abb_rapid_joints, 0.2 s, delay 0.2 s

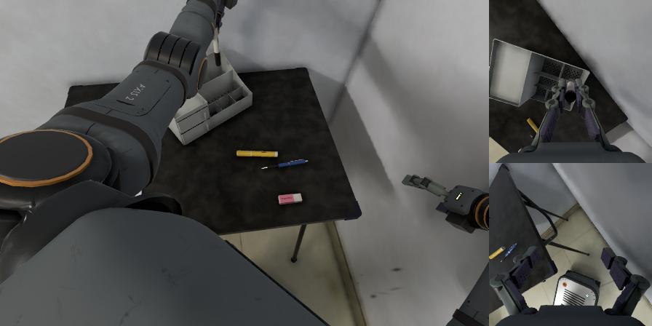R joints 14 5 99 33 -86 1, 572 -135 841, 40 47 -79, 18 -88 -43, 106. L joints 64 29 42 -4 -104 -110, 603 550 976, -3 29 -96, 99 12 0, 15. Torso joints 682. Camera 108 43 1400, 41 32 -86, 62 -78 0
T_ROB_R: MoveAbsJ [13.6,5.4,99.5,33.3,-85.9,0.8], vmax, fine, tool0;
T_ROB_R: g_MoveTo 106.0;
T_ROB_L: MoveAbsJ [64.4,28.7,42.5,-4.1,-103.9,-110.1], vmax, fine, tool0;
T_ROB_L: g_MoveTo 15.3;
Set_torso [681.6];

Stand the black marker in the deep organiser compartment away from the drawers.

T_ROB_L: MoveAbsJ [57.6,27.8,38.7,-1.9,-93.9,-106.2], vmax, fine, tool0;
T_ROB_L: g_MoveTo 0.4;
